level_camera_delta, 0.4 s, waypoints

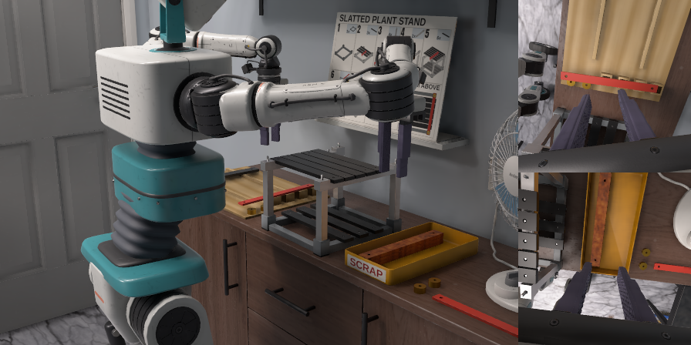R 287 411 1457, -1 100 0, 57 1 -82, 42. L 23 440 1899, 0 100 -1, 57 0 82, 44. Base. Camera 642, -1 27 96, 100 2 0

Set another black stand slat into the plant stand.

R500500500500500500500 L450547597501449500500 B500500500
